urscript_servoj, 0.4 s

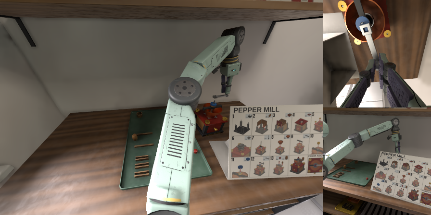R joints 2 117 85 40 66 103 -141, 798 -316 244, 1 -24 -97, 100 3 0, 7. Torso joints 608. Base. Camera 244 5 496, 82 5 -57, 6 -100 0
servoj([0.0365, 2.0426, 1.4916, 0.6914, 1.1483, 1.7966, -2.4563])
rq_move(241)
set_torso([0.608])
set_base([0.000, 0.000, 0.0000])

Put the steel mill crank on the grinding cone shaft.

servoj([-0.0060, 2.0476, 1.4750, 0.7715, 1.1311, 1.7830, -2.4981])
rq_move(255)
set_base([0.000, 0.000, -0.0001])
